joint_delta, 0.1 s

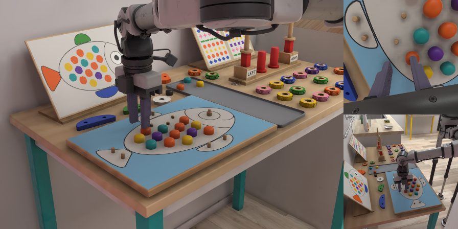R joints -63 99 104 107 86 75 68, 711 98 814, 0 1 -100, -94 34 0, 31. Torso joints 604. Base. Camera 254 837 1200, 41 -82 -40, -89 -45 -1

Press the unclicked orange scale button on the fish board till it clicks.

R491510487513491500497499 T499 B500500500
